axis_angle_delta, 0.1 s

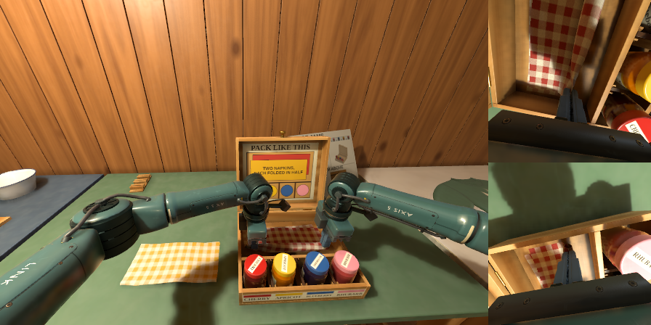R 479 -265 50, 3 0 -100, -100 -1 -3, 1. L 481 -47 50, 4 1 -100, -100 0 -4, 2. Base. Camera 121 -3 517, 88 -3 -46, -4 -100 0

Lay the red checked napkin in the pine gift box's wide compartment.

right position: -1.6 0.0 -1.6; rotation: 0.10 1.00 0.00 1.9; gripper: 1.5
left position: -1.6 0.0 -1.6; rotation: -0.02 1.00 0.02 1.9; gripper: 1.5
base: 0.0 0.0 0.0
